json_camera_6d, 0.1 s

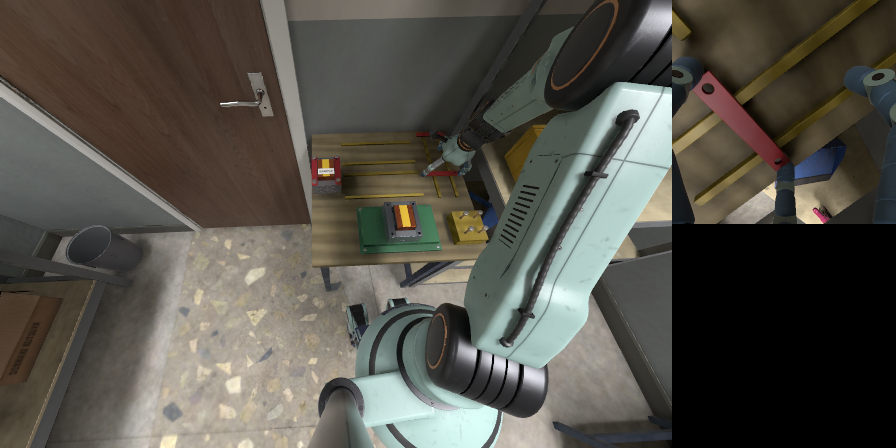R 368 -209 777, 0 13 99, 87 -49 6, 116, tips 0 -72 147, 51 29 148, -57 35 148. Base. Camera 1492, 0 -42 -91
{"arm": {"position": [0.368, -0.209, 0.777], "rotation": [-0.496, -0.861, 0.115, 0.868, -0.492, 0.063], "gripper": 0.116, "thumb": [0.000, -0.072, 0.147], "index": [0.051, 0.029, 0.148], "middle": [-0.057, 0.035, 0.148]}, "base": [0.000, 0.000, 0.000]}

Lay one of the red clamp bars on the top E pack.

{"arm": {"position": [0.368, -0.211, 0.773], "rotation": [-0.496, -0.861, 0.115, 0.868, -0.492, 0.062], "gripper": 0.092, "thumb": [0.000, -0.058, 0.148], "index": [0.043, 0.025, 0.147], "middle": [-0.047, 0.025, 0.148]}, "base": [0.000, 0.000, 0.000]}
